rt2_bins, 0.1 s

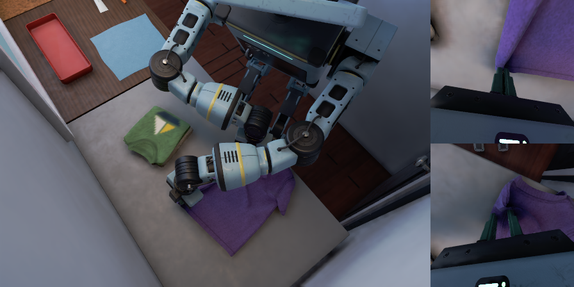R 380 95 797, 0 1 -100, -22 98 1, 24. L 656 0 820, 14 -8 -99, 27 96 -4, 2. Base. Camera 847 218 1827, -37 -21 -90, -54 84 2

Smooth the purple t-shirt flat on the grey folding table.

0 128 128 128 128 128 128 198 129 132 129 130 127 130 246 128 128 128
